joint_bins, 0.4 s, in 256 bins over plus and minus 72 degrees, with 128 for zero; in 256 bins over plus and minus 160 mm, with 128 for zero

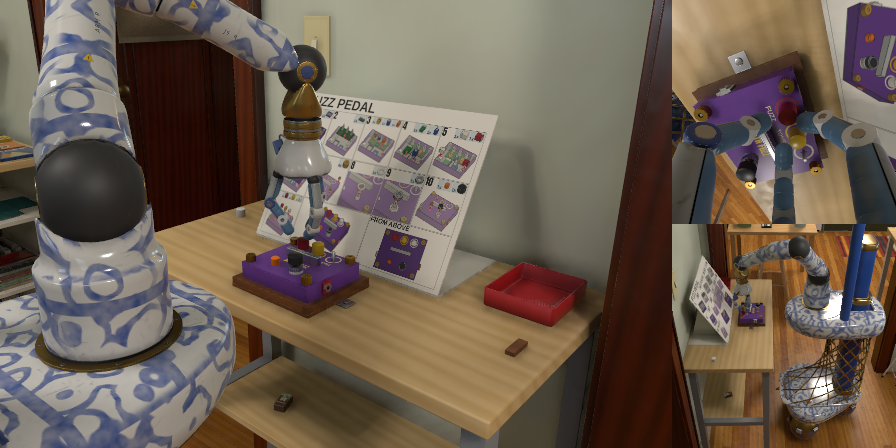R joints -63 43 -74 118 49 60 16, 443 42 86, -2 0 -100, 61 -80 -1, 27, tips 0 -22 146, 19 11 147, -19 11 147. Torso joints 532. Base. Camera -272 -591 432, 74 58 -34, 62 -78 0

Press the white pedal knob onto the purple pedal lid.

118 137 133 107 131 138 152 49 128 128 128 128 128 128 128 128 128 128 128 128 128
